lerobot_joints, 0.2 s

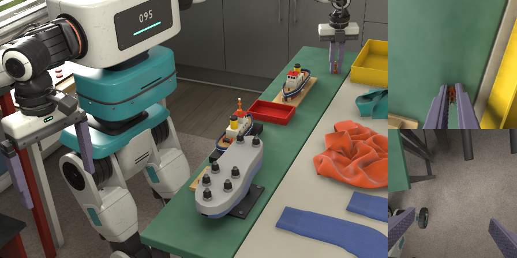R joints 109 89 -87 109 -82 111 -153, 341 -467 1048, 0 0 -100, -10 -100 0, 128. L joints 71 82 -92 54 -80 72 -85, 345 704 814, 0 0 -100, 82 57 0, 13. Torso joints 361. Base. Camera 1089 -901 1641, -57 64 -52, 77 63 -7
{"right_j1.pos": 109.2, "right_j2.pos": 88.9, "right_j3.pos": -86.6, "right_j4.pos": 108.7, "right_j5.pos": -81.9, "right_j6.pos": 111.1, "right_j7.pos": -153.2, "right_grip.pos": 100, "left_j1.pos": 71.0, "left_j2.pos": 82.4, "left_j3.pos": -92.4, "left_j4.pos": 54.4, "left_j5.pos": -79.5, "left_j6.pos": 71.5, "left_j7.pos": -84.7, "left_grip.pos": 10, "t1.pos": 361.4, "forward.pos": 0.0, "left.pos": 0.0, "turn_left.pos": 0.0}

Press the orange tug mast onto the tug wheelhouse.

{"right_j1.pos": 109.2, "right_j2.pos": 88.9, "right_j3.pos": -86.6, "right_j4.pos": 108.7, "right_j5.pos": -81.9, "right_j6.pos": 111.1, "right_j7.pos": -153.2, "right_grip.pos": 100, "left_j1.pos": 71.1, "left_j2.pos": 82.4, "left_j3.pos": -92.4, "left_j4.pos": 54.4, "left_j5.pos": -79.6, "left_j6.pos": 71.6, "left_j7.pos": -84.7, "left_grip.pos": 0, "t1.pos": 361.4, "forward.pos": -0.2, "left.pos": 0.0, "turn_left.pos": 0.0}
